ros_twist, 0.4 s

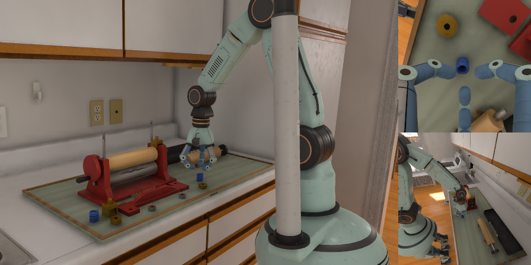R 351 0 60, 0 0 -100, 100 1 0, 30, tips 0 -22 133, 20 12 132, -20 12 132. Base. Camera -379 868 426, 63 -75 -21, -76 -65 4

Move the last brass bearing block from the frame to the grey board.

twist: {linear: {x: 0.087, y: 0.076, z: 0.197}, angular: {x: 0.00, y: 0.00, z: 0.00}}
gripper: {position: 0.023}
thumb: {thumb_x: 0.000, thumb_y: 0.000, thumb_z: -0.002}
index: {index_x: -0.003, index_y: -0.003, index_z: -0.002}
middle: {middle_x: 0.003, middle_y: -0.003, middle_z: -0.002}
cmd_vel: {linear: {x: 0.000, y: 0.000}, angular: {z: 0.000}}
